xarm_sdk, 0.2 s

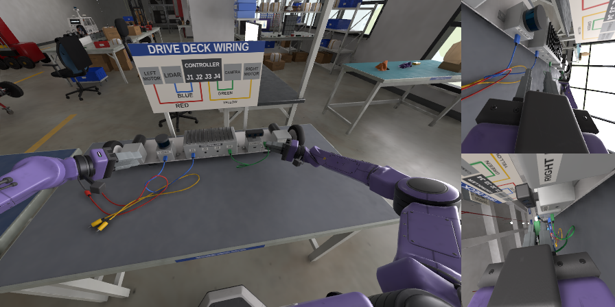R 649 -274 911, 50 86 0, 0 0 -100, 11. L 564 258 992, 60 -65 -47, -1 -59 81, 27. Base. Camera 132 -13 1378, 72 -12 -68, -16 -99 0
right.set_servo_cartesian([649.3, -274.4, 911.5, -90.0, -0.2, -30.2])
right.set_gripper_position(97)
left.set_servo_cartesian([563.8, 258.5, 991.8, 119.9, -20.8, 30.8])
left.set_gripper_position(240)
base.move(0.0, 0.0, 0.0)

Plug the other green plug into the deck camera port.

right.set_servo_cartesian([649.9, -270.3, 907.4, -90.0, -0.2, -30.7])
right.set_gripper_position(0)
